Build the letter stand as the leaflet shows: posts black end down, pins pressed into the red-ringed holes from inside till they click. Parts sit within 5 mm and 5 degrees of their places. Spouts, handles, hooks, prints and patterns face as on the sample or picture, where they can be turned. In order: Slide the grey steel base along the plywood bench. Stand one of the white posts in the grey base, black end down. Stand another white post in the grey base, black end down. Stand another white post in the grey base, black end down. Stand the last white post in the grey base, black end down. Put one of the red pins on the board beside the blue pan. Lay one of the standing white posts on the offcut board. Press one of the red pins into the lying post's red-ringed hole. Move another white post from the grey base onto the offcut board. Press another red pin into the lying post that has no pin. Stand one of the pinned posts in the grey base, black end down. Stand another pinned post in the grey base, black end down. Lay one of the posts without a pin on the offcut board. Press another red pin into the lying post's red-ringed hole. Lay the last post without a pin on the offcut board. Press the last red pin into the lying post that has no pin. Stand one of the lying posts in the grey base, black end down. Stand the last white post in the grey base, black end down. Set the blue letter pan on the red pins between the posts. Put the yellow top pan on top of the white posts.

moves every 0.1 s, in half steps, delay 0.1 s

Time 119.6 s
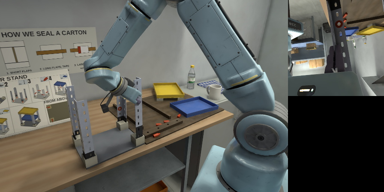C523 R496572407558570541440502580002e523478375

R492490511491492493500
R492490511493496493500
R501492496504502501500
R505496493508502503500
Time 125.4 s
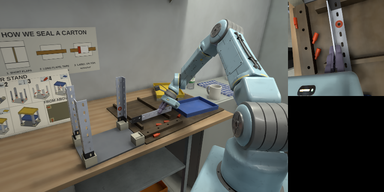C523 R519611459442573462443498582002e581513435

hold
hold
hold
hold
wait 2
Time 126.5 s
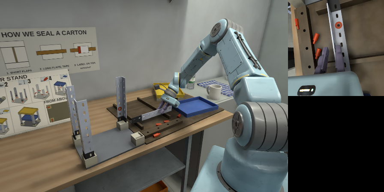C523 R519609460443572462443498582019e581512435

R506472501511482494500
R512484500513476492500
R514494498517470491500
R514500496517468489500
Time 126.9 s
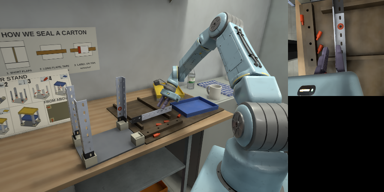C523 R521603460453579461430494571019e577506431

R516500498517468489500
R516500500519468489500
R516502498517468489500
R514502498517466489500
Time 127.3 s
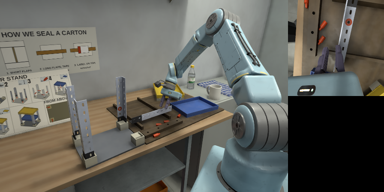C523 R524603460468587462415491551019e572503429

R514500500514466488500
R514500500514468488500
R514502498514468488500
R516500500514466488500
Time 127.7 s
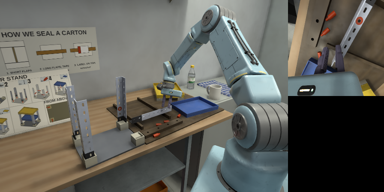C523 R527603459483592466405494531019e568501427

R514500500512466488500
R514500500512466488500e482492490
R514500500510466488500
R512500500510466486500
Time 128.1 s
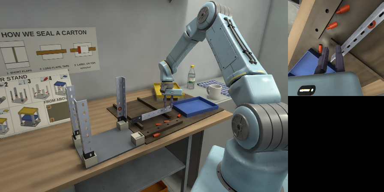C523 R530603459500596473400501505019e564498425

R512500500510464486500
R512500500510464486500
R514500502508466487500
R512500500508466487500
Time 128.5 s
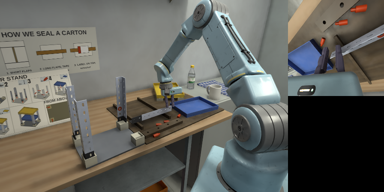C523 R533603460515597482403511479019e559496422

R512500502508466487500
R512500500506466485500
R510500501504464485500
R510500501504464485500
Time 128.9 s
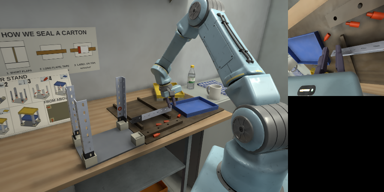C523 R536603460529596493413523456019e554494419

R512500502504466485500
R512500502504466483500
R510500501504466483500e482496490
R510500501502466486500
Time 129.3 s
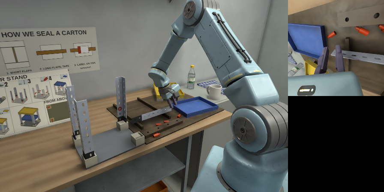C523 R538603460540592505431533435019e549493417

R510500502500464486500
R508498503500464484500
R508500501499466482500
R510500501500466484500
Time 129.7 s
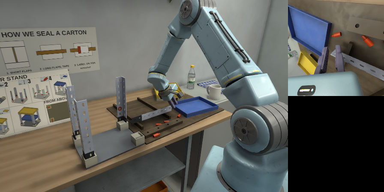C523 R540603460547587517455540420019e545493415

R510500501500466484500
R508500501498466484500
R508500501498466484500
R508500501497466482500
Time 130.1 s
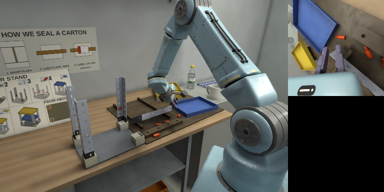C523 R542603461552581529482543412019e541492412

R508500501495466482500
R506500499493466483500
R508500501495466482500
R506500499496466484500
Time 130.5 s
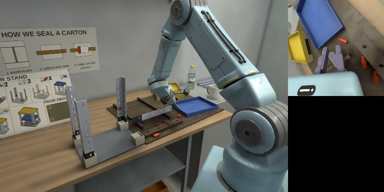C523 R544603461553575540511540409019e537492410

R508502499494466485500e495498497
R508500499493468483500e498500498
R508502501493468483500e493500497
R506502499491466483500
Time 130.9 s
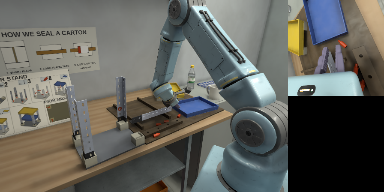C523 R545603460550570550539534414019e535492409

R506500499492466485500
R506502499492468485500
R506502499491468483500
R506502497489466483500
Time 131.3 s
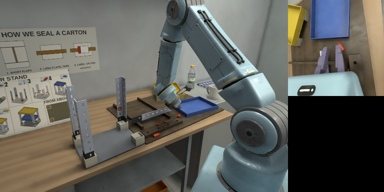C523 R547604460544568559565521427019e533492407

R506502497490466485500
R506504497490468487500
R506508497490468485500
R506514499492474489500
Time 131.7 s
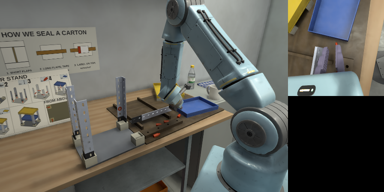C523 R548605460536568564583507445019e534491407

R504520499493482493500
R502522500495488495500
R500520498
R500510498500498500500
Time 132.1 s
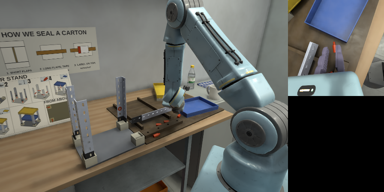C523 R549609459532569565590500456019e533494410

R500502500
hold
hold
hold
